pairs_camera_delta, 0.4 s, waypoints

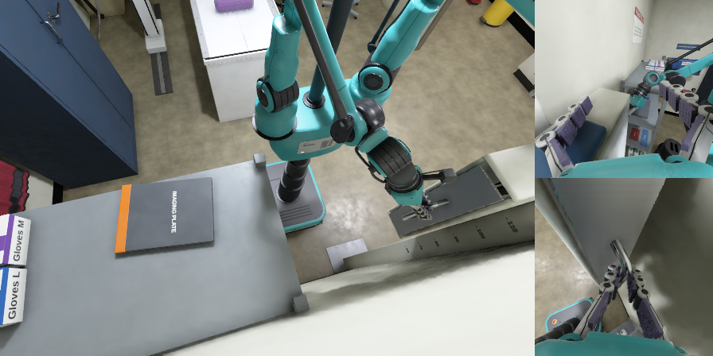R 418 87 659, 65 51 56, -34 86 -38, 12. L 549 -109 471, -82 54 -18, -55 -83 6, 116. Camera 626, 3 -39 -92

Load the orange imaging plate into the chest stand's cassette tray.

R: position x=-30 y=+7 z=-4 rotation rx=+0.0 ry=+0.1 rz=+0.2 grip=-12 | L: position x=+3 y=-1 z=+1 rotation rx=-0.1 ry=+0.0 rz=+0.0
